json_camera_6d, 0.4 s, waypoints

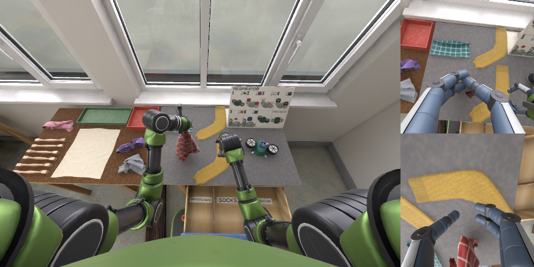R 121 103 847, -7 53 84, -6 84 -54, 27, tips 0 -23 145, 12 21 147, -12 21 147. L -81 -38 720, 1 2 100, 100 1 -1, 0, tips 0 0 143, 12 -6 148, -12 -10 145. Base. Head 0 57. Camera 1651, 0 -54 -84
{"right": {"position": [0.121, 0.103, 0.847], "rotation": [0.996, 0.089, 0.021, -0.063, 0.841, -0.538], "gripper": 0.027, "thumb": [0.000, -0.023, 0.145], "index": [0.012, 0.021, 0.147], "middle": [-0.012, 0.021, 0.147]}, "left": {"position": [-0.081, -0.038, 0.720], "rotation": [0.010, -1.000, 0.021, 1.000, 0.010, -0.008], "gripper": 0.000, "thumb": [0.000, 0.000, 0.143], "index": [0.012, -0.006, 0.148], "middle": [-0.012, -0.010, 0.145]}, "base": [0.000, 0.000, 0.000], "head": [0.002, 0.999]}

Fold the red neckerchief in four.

{"right": {"position": [0.121, 0.103, 0.847], "rotation": [0.996, 0.089, 0.021, -0.063, 0.841, -0.538], "gripper": 0.027, "thumb": [0.000, -0.023, 0.145], "index": [0.012, 0.021, 0.147], "middle": [-0.012, 0.022, 0.147]}, "left": {"position": [-0.082, -0.076, 0.726], "rotation": [0.054, -0.998, -0.045, 0.998, 0.056, -0.035], "gripper": 0.000, "thumb": [0.000, -0.020, 0.129], "index": [0.012, 0.018, 0.135], "middle": [-0.012, 0.005, 0.138]}, "base": [0.000, 0.000, 0.000], "head": [0.002, 0.999]}
